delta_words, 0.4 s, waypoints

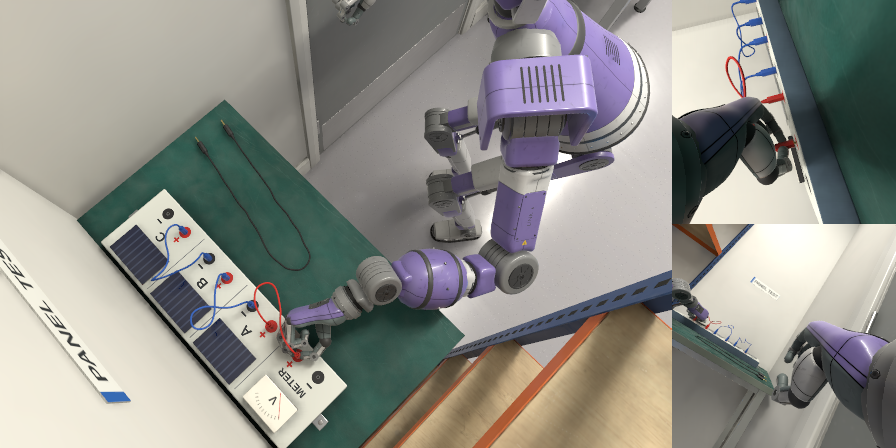R 7 1031 779, -56 57 -60, -39 -82 -42, 11, tips 18 29 106, 18 66 108, 6 44 74, -10 40 66. L -86 1064 55, -29 38 -88, 96 9 -28, 0, tips 16 -35 106, 19 -55 109, 7 -46 63, -10 -44 56. Base. Camera 1123, -1 96 29, 100 1 0

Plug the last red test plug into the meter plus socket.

R left 1 open 1t500500500i500500500m500500500r500500500 L right 1 down 18 near 1 tipaway 0 close 1t505475482i506524480m500500500r500500500 B500500500
